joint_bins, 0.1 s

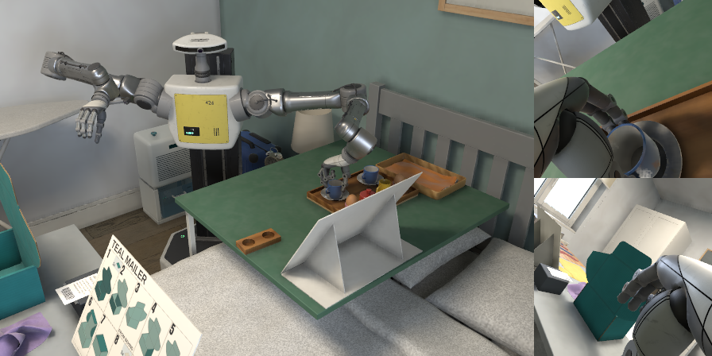R joints 144 109 -117 144 -128 61 -102, 497 -302 262, 58 -1 -81, 81 -2 58, 69, tips 12 8 134, 25 94 136, 7 93 135, -11 94 131. L joints 30 97 -28 97 134 -101 -107, 418 545 60, 0 0 -100, 53 85 0, 50, tips 13 -14 134, 26 -81 136, 7 -80 136, -11 -46 60. Torso joints 553. Base. Camera 2108 469 978, -88 -9 -47, -10 100 -1

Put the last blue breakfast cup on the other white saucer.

128 128 128 128 128 128 128 170 128 128 128 128 128 128 128 128 128 128 128 128 128 128 128 128 128 128 128 87 128 128 128 128 128 128 128 128 128 128 128 128 128 128 128 128
